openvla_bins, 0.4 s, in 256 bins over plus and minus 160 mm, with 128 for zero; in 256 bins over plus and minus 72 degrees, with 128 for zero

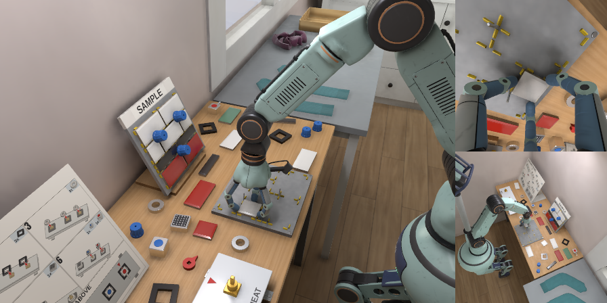R 60 144 970, -2 84 55, -36 50 -78, 55, tips 0 -34 144, 32 17 144, -32 17 144. Base. Camera 732, -1 -79 -61

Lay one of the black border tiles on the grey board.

128 126 126 128 128 128 125 128 122 129 131 130 128 124 132 129 128 128 128
